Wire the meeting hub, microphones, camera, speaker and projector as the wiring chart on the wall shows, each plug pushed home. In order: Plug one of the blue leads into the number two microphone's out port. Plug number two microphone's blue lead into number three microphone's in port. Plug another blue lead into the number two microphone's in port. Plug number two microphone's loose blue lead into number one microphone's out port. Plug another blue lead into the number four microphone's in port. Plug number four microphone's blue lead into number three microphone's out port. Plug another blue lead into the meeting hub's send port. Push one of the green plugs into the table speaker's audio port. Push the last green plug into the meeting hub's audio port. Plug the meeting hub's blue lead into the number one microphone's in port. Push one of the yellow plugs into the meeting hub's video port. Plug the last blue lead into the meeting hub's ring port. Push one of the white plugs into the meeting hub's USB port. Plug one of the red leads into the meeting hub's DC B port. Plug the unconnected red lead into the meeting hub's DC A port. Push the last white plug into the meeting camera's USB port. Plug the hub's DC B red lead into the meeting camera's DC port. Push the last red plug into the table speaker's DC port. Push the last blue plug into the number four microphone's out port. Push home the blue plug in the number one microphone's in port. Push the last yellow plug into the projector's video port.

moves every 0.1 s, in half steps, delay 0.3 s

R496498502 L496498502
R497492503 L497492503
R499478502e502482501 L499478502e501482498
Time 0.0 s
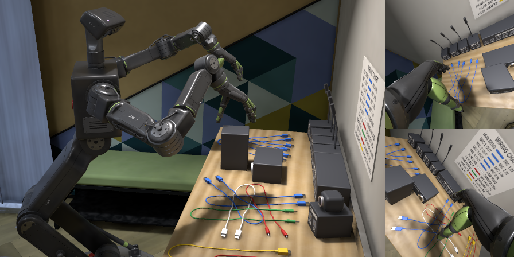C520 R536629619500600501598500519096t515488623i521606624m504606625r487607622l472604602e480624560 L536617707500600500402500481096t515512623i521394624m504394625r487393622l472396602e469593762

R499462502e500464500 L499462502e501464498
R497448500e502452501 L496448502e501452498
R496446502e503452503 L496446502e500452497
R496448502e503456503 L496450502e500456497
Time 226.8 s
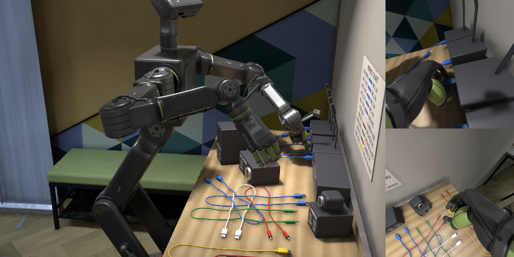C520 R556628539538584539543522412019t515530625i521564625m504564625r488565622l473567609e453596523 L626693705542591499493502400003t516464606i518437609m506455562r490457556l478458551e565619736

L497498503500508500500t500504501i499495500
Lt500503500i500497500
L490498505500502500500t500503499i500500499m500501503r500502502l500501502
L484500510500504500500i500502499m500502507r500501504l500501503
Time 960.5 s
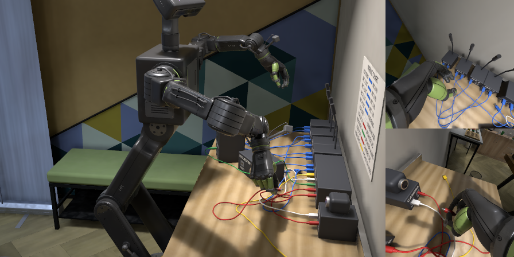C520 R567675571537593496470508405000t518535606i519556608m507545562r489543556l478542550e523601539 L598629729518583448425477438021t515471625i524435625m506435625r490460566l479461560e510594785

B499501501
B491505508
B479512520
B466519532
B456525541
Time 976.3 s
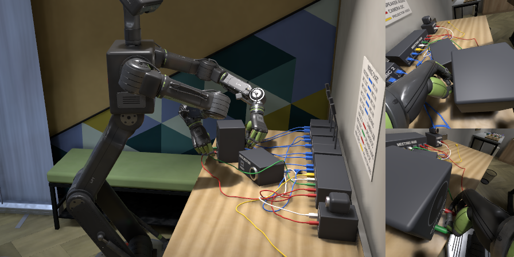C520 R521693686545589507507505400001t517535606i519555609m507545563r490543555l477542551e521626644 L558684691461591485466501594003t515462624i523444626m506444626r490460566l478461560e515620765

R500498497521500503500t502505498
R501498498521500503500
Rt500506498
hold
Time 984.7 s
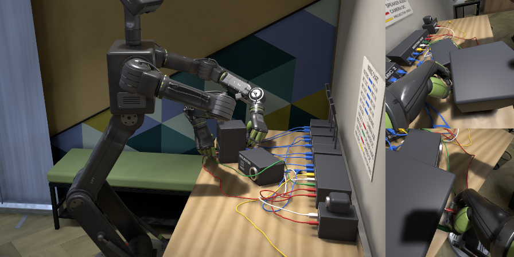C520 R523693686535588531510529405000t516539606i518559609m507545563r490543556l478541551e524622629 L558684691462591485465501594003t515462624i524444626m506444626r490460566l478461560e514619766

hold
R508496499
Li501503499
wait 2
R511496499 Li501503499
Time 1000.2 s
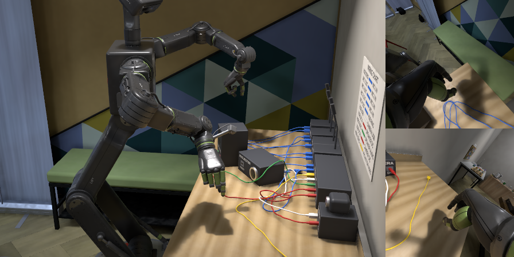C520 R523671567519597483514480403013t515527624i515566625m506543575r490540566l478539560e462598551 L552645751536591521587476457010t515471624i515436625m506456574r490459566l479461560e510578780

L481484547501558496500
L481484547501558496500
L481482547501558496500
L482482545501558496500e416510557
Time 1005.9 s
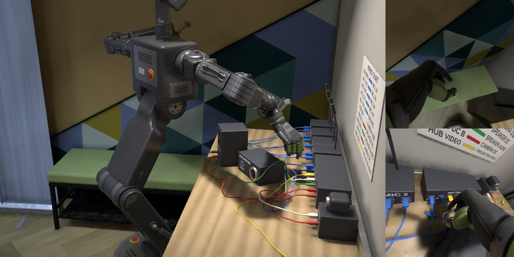C520 R598676649513599511566500425013t515527624i515566625m506543575r490540566l478539560e539599602 L498628852550583477493478403010t515471624i515436625m506456574r490459566l479461560e397600829

hold
R502498501
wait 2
R503506503497488497500
R508514507492474493500
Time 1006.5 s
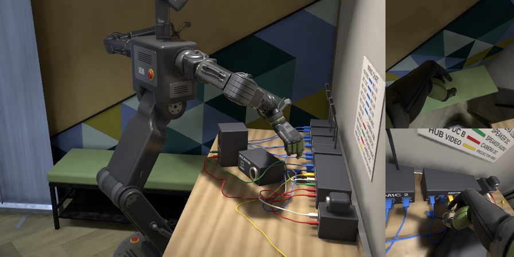C520 R598676649513599511566500425013t515527624i515566625m506543575r490540566l478539560e539598602 L498628852550583477493478403010t515471624i515436625m506456574r490459566l479461560e397600829

R508520509489462491500
R509520511489460488500
R508516507492470493500e512482505 Le499500502
R505508504497484497500e518482507
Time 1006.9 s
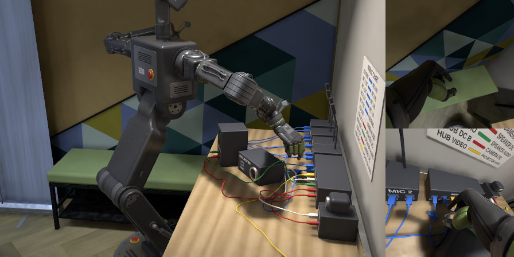C520 R599678650515598510574495433013t515527624i515566625m506543575r490540566l478539560e539598602 L498628852550583477493478403010t515471624i515436626m506456574r490459566l479461560e397600829

Re507492504
R502498501
hold
hold
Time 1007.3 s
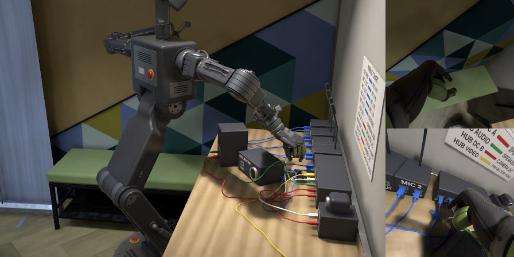C520 R601682651517598508585489449013t515527624i515566625m506543575r490540566l478539560e541596603 L498628852550583477493478403010t515471624i515436625m506456574r490459566l479461560e397600829

R502512501503506505500
R505526504504510511500
R506532505505512512500
R505532504504512511500
R502530504502510507500
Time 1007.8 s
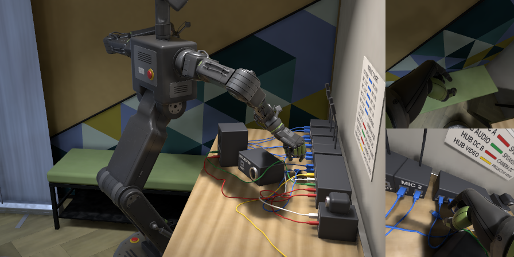C520 R601683651516598509584491447013t515527624i515566625m506543575r490540566l478539560e542596604 L497628852550583477493478403010t515471624i515436625m506456574r490459566l479461560e397600829

R499528502
R500524500498506499500
R500520503498510496500
R505514507498518493500
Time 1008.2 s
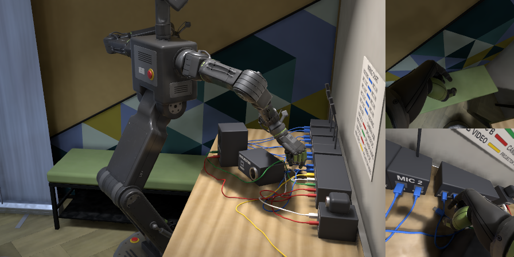C520 R602690653509599511580499440013t515527624i515566625m506543575r490540566l478539560e548597607 L498628852550584477493478403010t515471624i515436625m506456574r490459566l479461560e397600829

R508508509497522492500
R509504511495524493500
R508502509495522493500
R503500505498514496500
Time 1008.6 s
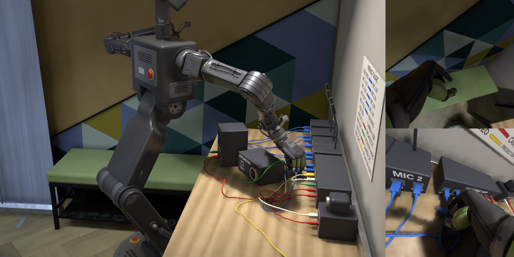C520 R602694653512599509575496434013t515527624i515566625m506543575r490540566l478539560e553600611 L498628852550583477493478403010t515471624i515436625m506456574r490459566l479461560e397600829

R500500500498504499500
hold
R500498500
hold
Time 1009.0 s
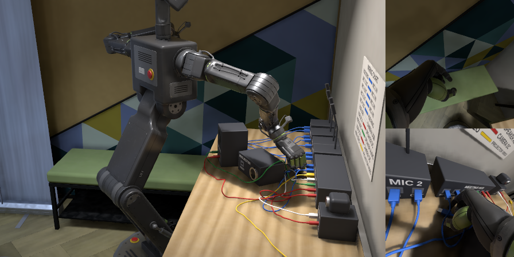C520 R604695655518598504564492424013t515527624i515566625m506543575r490540566l478539560e559602617 L498628852550584477493478403010t515471624i515436625m506456574r490459566l479461560e397600829

hold
hold
Rt500505500i500496500
R500498497
R500498497500498500500t500505500i500496500
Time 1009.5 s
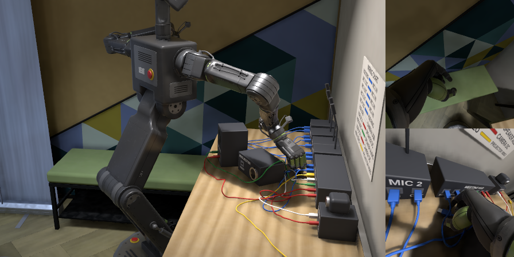C520 R604695655518598503564491424013t515527624i515566625m506543575r490540566l478539560e559602617 L498628852550584477493478403010t515471624i515436625m506456574r490459566l479461560e397600829

Rt500505500i500495500
R500500497500498500500t500505500
Rt501505500i501495500
Rt502512496i502489496m500500499
R500498500t505534484i507467483m500500497r500500498l501500498
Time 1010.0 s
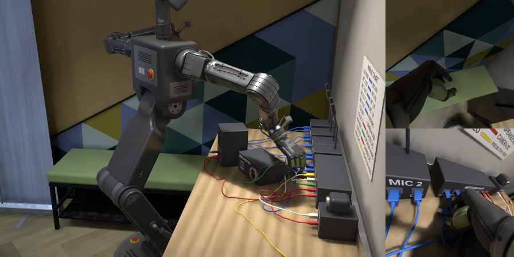C520 R604695655518598504565491425006t514531625i515562625m506543575r490540566l478539560e559602617 L498628852550583477493478403010t515471624i515436626m506456574r490459566l479461560e397600829

Rt508550468i511453466r500500497
Rt510554462i513451460m500500497l501500497
Rm500500497r500500497
Rt509549464m500500497r500500497l501500498
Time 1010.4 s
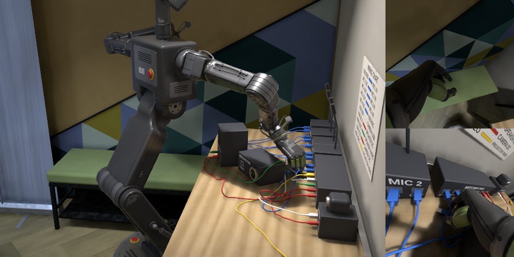C520 R604695654518598504566491425002t515533624i516558625m506544574r490540565l478539559e559602616 L498628852550583477493478403010t515471624i515436625m506456574r490459566l479461560e397600829

Rt508543467i514442459m500500497l500500498
Rt506536471i515438458m500500497r500500497l500500498
hold
R500498497t506534473m500500497r500501497l500501498
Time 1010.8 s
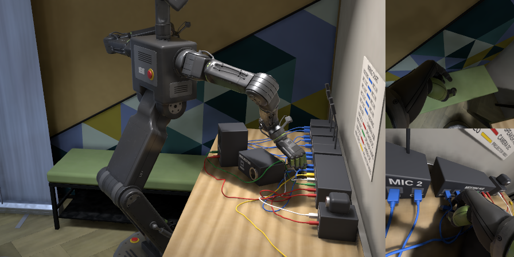C520 R604695655518598504566491425000t517549619i514571626m507544570r490540562l479540556e559602616 L498628852550583477493478403010t515471624i515436626m506456574r490459566l479461560e397600829

R494494492500504506500
R488492487499510510500m500500497l500501498
R486490485498512511500
R485490484498512514500m500501498r500501499l500501498
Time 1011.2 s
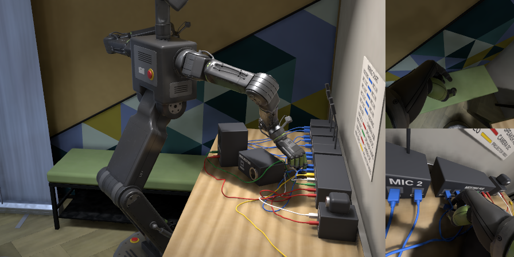C520 R604695655517598504565491425000t518551618i514573626m507544566r490540558l479540553e559602616 L498628852550583477493478403010t515471624i515436626m506456574r490459566l479461560e397600829

R483490486498512514500
R485490487498510511500
R489494491499506507500r499501499
hold
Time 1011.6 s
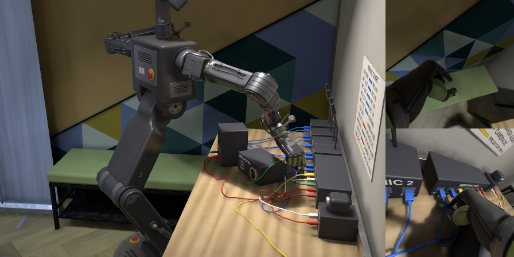C520 R601694652508600502560496420000t519552618i514574626m507544563r490541557l478541551e558601615 L498628852550584477493478403010t515471624i515436625m506456574r490459566l479461560e397600829

R495498493
hold
hold
hold
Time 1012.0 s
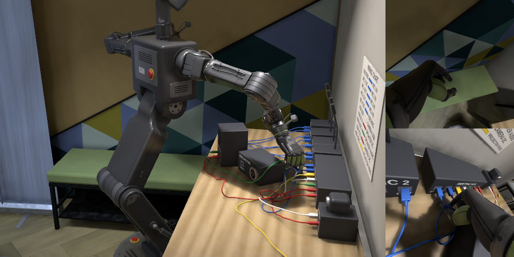C520 R600693651504600501557499418000t520552618i514574626m507545563r490542556l478542551e557601615 L498628852550584477493478403010t515471624i515436625m506456574r490459566l479461560e397600829

R498498496498518499500
R498496499498536499500
R500496500500546500500
R502494501500550500500
R503484503500540500500
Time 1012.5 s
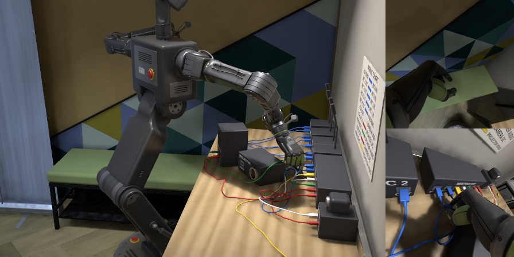C520 R600693651504600501554498416000t520552618i514574626m507545563r490542556l478542551e558601615 L498628852550584477493478403010t515471624i515436626m506456574r490459566l479461560e397600829

R500474503500524500500
R500464503500512500500
R499462502
R499464502
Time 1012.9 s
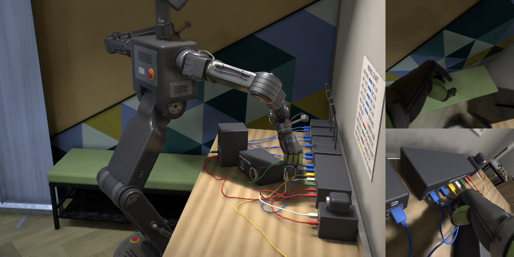C520 R600691651504600499524498403000t520552618i514574625m507545563r490542556l478542551e562602620 L498628852550584477493478403010t515471624i515436625m506456574r490459566l479461560e397600829

R497468503
R500480503
R499492502
hold
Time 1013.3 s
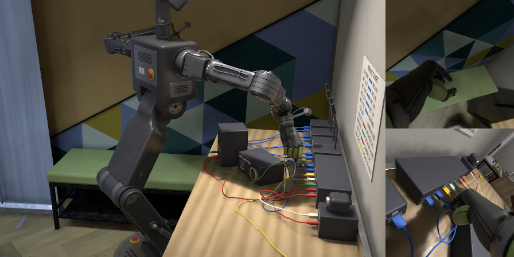C520 R600684652504600499519498402000t520553618i514574625m507545563r490542556l478542551e561601619 L498628852550584477493478403010t515471624i515436625m506456574r490459566l479461560e397600829

hold
hold
R498498514500488497500
R495496530500474494500
R493496544498462493500
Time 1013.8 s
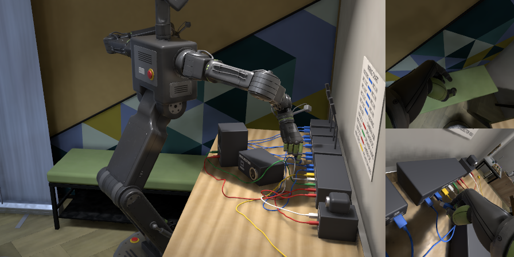C520 R600681652504600499519498402000t520553618i514574625m507545563r490542556l478542551e561600618 L498628852550584477493478403010t515471624i515436625m506456574r490459566l479461560e397600829

R491496553499456492500
R494498556499458492500
R495498554499464492500
R497502553501474493500
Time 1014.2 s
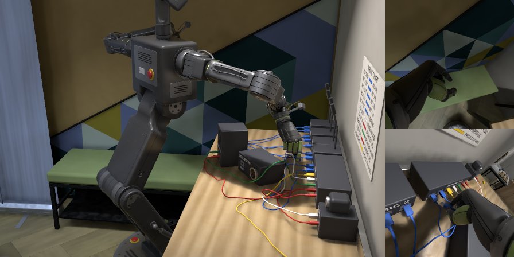C520 R600681658507600499535497406000t520553618i514575625m507545563r490542556l478542551e561601619 L498628852550584477493478403010t515471624i515436625m506456574r490459566l479461560e397600829

R496504550502482494500
R498504548501484496500
R501504548501486496500e524508534
R500504543501488496500e522504532
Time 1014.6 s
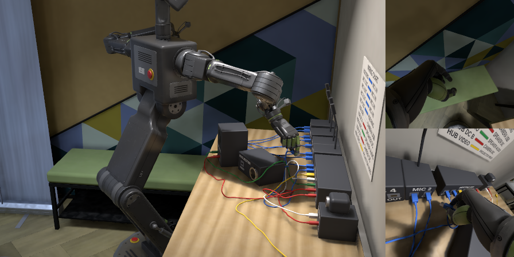C520 R599681670513599502558494419000t520553618i514575625m507545563r490542556l478542551e564602622 L498628852550584477493478403010t515471624i515436626m506456574r490459566l479461560e397600829

R500502534501490496500
R500500518
R499500504
hold
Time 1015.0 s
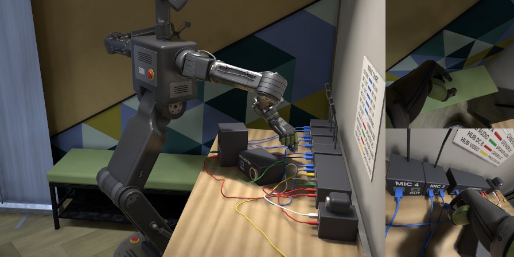C520 R599683680516599504566492426000t520553618i514575625m507545563r490542556l478542551e569604629 L498628852550584477493478403010t515471624i515436626m506456574r490459566l479461560e397600829

hold
hold
hold
R497498497
hold
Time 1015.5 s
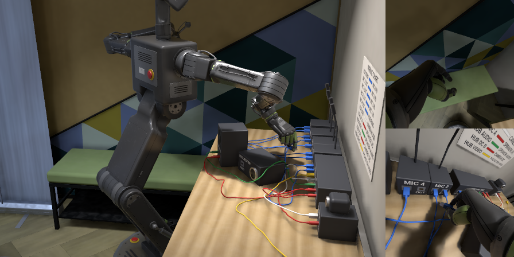C520 R599683682517598505568492427000t520553618i514575625m507545563r490542556l478542551e570605631 L498628852550584477493478403010t515471624i515436625m506456574r490459566l479461560e397600829

hold
R500498497
hold
R499498502
R498498514502498501500
R499500528503496503500
R502500544505494504500
R501500551506492505500
R501500554506492505500
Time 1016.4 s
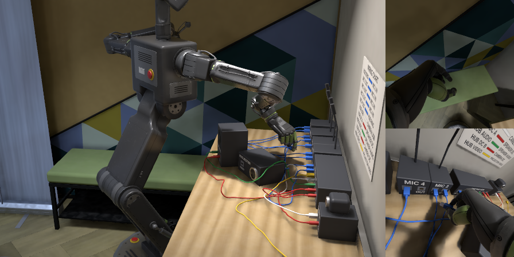C520 R599683683517598505568492427000t520553618i514575625m507545563r490542556l478542551e571605631 L498628852550584477493478403010t515471624i515436626m506456574r490459566l479461560e397600829

R500502552506494505500
R500502552506494505500
R500500552506492505500
R500500552506492505500
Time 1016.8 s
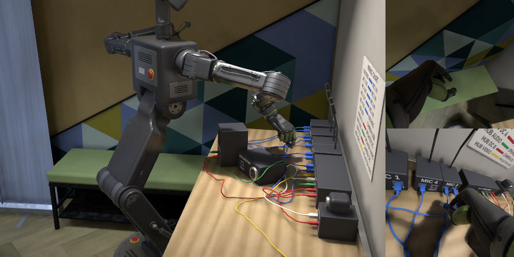C520 R599683694513599509572497431000t520553618i514575625m507545563r490542556l478542551e574606637 L498628852550584477493478403010t515471624i515436625m506456574r490459566l479461560e397600829

R501500554506494505500
R500502552505494507500
R496502547508496509500
R490504521517508517500
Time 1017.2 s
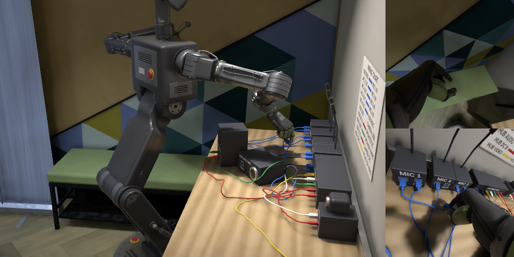C520 R599684706508599514576503435000t520553618i514575625m507545563r490542556l478542551e577607645 L498628852550584477493478403010t515471624i515436626m506456574r490459566l479461560e397600829

R485508490524522524500
R480510472529528528500
R478510468530526526500
R482512469527524521500
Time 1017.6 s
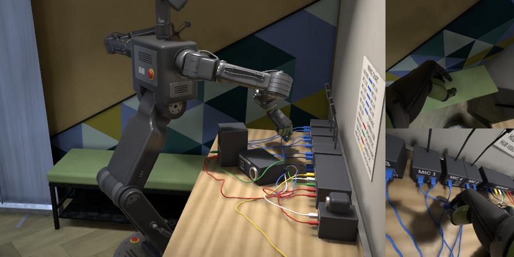C520 R598685715500598521575514435000t520553618i514575625m507545563r490542556l478542551e579608650 L498629852550583477493478403010t515471624i515436625m506456574r490459566l479461560e397600829

R485516474524522515500
R489518482515516510500
R492520488507510504500
R495518493504508501500
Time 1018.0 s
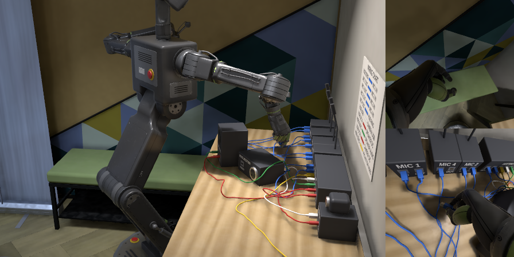C520 R594687710489590542557540428000t520553618i514575625m507545563r490542556l478542551e574608638 L498628852550583477493478403010t515471624i515436625m506456574r490459566l479461560e397600829

R497516495503506503500
R498508496
hold
R497498497
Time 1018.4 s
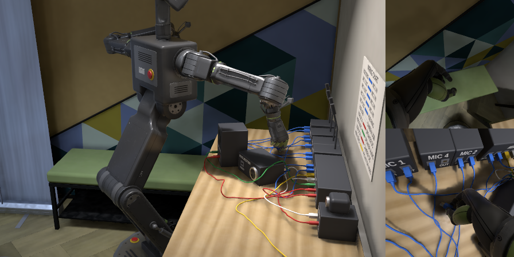C520 R592692708489586550548549427000t520553618i514575625m507545563r490542556l478542551e571609634 L498628852550583477493478403010t515471624i515436626m506456574r490459566l479461560e397600829

hold
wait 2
Rt501517489i507460487
Rt501500500i500497500
Rt500498500i500503500
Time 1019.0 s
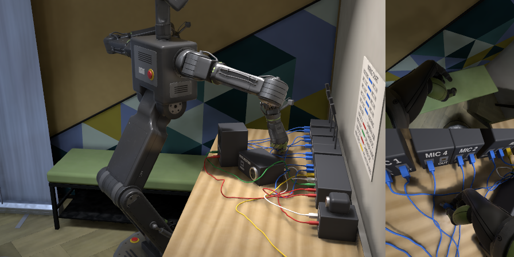C520 R592693708489585551546550427000t520553618i514575625m507545563r490542556l478542551e571610634 L498628852550584477493478403010t515471624i515436626m506456574r490459566l479461560e397600829

Rt499499499i500507500
Rt497484502i500510499m500499503r500499502l500499501
Rt496472505i501508500m500499506r501497503l501497503
Rt496476505i501502500r500499506l501498505
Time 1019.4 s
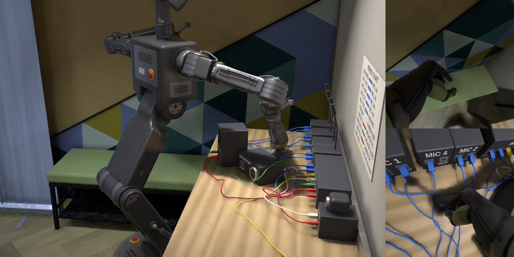C520 R592693708489585551546550427000t521549619i514576626m507545563r490542556l478542551e571610634 L498628852550584477493478403010t515471624i515436625m506456574r490459566l479461560e397600829

Rt497485503i501499500m500500506r500499504
Rt498494501m500500506r500500503l500500502
Ri501498500r500500502l500501503
Rt499498500i500496500r500500502
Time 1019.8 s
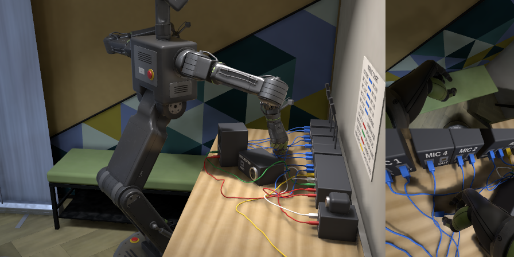C520 R592693708489586551546549426025t516523624i515582626m507544569r490540561l479539555e571610634 L498628852550583477493478403010t515471624i515436626m506456574r490459566l479461560e397600829

Ri500494500r500500502
Rr500500502l500500501
Ri500497500r500500502
R500498497l500499501
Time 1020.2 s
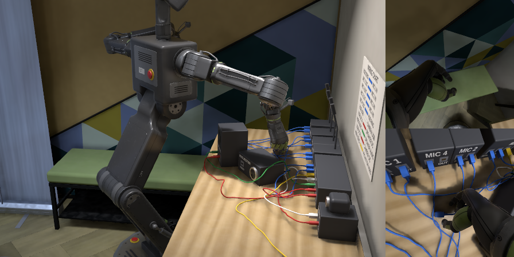C520 R592693708489585551546550426025t515520624i515578625m507544574r490540564l478540558e571610634 L498628852550584477493478403010t515471624i515436626m506456574r490459566l479461560e397600829

R504498493
R505496488
R503494487l501500501
R504488490
R502476494
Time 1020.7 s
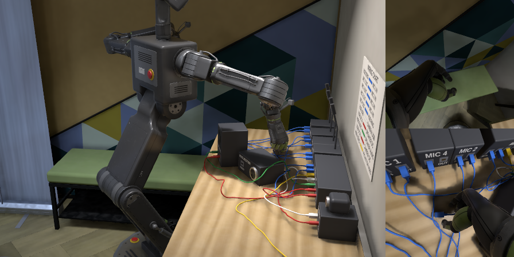C520 R592693707489586551546549426024t515520624i515575625m507544574r490540566l478539559e571609633 L498628852550583477493478403010t515471624i515436625m506456574r490459566l479461560e397600829

R500470497494502495500e505486504
R497472500482504487500
R496480505473504479500
R496492505465506473500
